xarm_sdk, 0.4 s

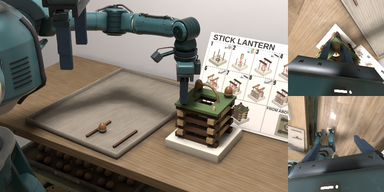R 312 -279 507, 0 0 -100, 0 -100 0, 110. L 505 240 169, -1 1 -100, -5 100 1, 36. Base. Camera 500 -1050 799, -8 89 -44, 100 8 -1
right.set_servo_cartesian([311.8, -278.7, 506.9, 180.0, 0.0, 0.0])
right.set_gripper_position(850)
left.set_servo_cartesian([504.9, 240.0, 168.6, 179.7, -0.4, -177.2])
left.set_gripper_position(276)
base.move(0.0, 0.0, 0.0)

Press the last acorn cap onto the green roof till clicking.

right.set_servo_cartesian([312.2, -278.6, 506.3, 180.0, 0.0, 0.0])
left.set_servo_cartesian([495.1, 242.2, 195.8, 179.6, -0.4, -178.7])
base.move(0.1, 0.0, 0.0)
